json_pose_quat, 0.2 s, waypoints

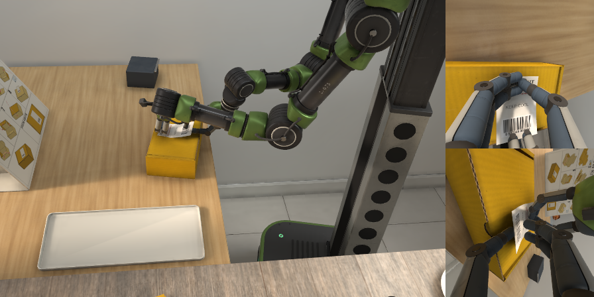R 533 65 107, 84 5 -55, 54 4 84, 12, tips 0 -15 145, 12 14 147, -12 14 147. L 628 67 95, 20 -28 -94, -1 -96 28, 0, tips 0 6 144, 12 -5 145, -12 -2 143. Base. Camera 325 1341 1096, 6 -77 -64, -99 -12 5
{"right": {"position": [0.533, 0.065, 0.107], "rotation": [0.327, 0.601, 0.641, 0.347], "gripper": 0.012, "thumb": [0.000, -0.015, 0.145], "index": [0.012, 0.014, 0.147], "middle": [-0.012, 0.014, 0.147]}, "left": {"position": [0.628, 0.067, 0.095], "rotation": [0.141, 0.985, 0.008, 0.103], "gripper": 0.000, "thumb": [0.000, 0.006, 0.144], "index": [0.012, -0.005, 0.145], "middle": [-0.012, -0.002, 0.143]}, "base": [0.000, 0.000, 0.000]}

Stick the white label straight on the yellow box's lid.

{"left": {"position": [0.627, 0.066, 0.090], "rotation": [0.140, 0.985, 0.008, 0.103], "thumb": [0.000, 0.005, 0.144], "index": [0.012, -0.006, 0.145], "middle": [-0.012, -0.005, 0.145]}}
